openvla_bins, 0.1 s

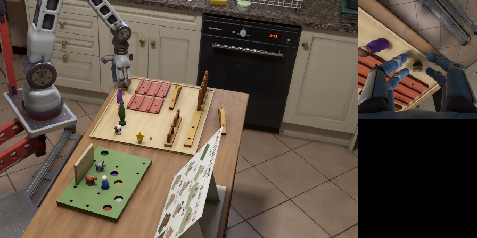R -259 -169 2277, -5 81 58, -44 -54 72, 39, tips 18 -28 147, 18 27 147, -18 27 146, -18 -27 146. Base. Camera 1253, 5 -81 -58

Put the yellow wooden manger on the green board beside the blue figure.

128 130 129 128 126 127 80 128 128 128 128 128 128 128 128 128 128 128 128 128 128 128
